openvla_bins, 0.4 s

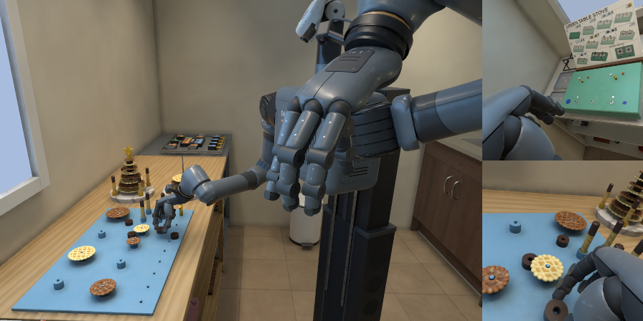R -270 226 1101, -21 98 2, -69 -17 70, 12, tips 16 25 123, 25 63 124, 6 45 63, -13 41 57. L 82 17 346, -1 95 30, 73 -20 66, 96, tips 17 13 122, 29 -106 123, 6 -107 125, -18 -107 121. Base. Camera 596, 1 -95 -30

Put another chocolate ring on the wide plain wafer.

123 68 153 130 128 129 0 128 128 128 128 128 128 128 128 128 128 128 128 128 128 128 128 128 128 255 128 128 128 128 128 128 128 128 128 128 128 128 128 128 128
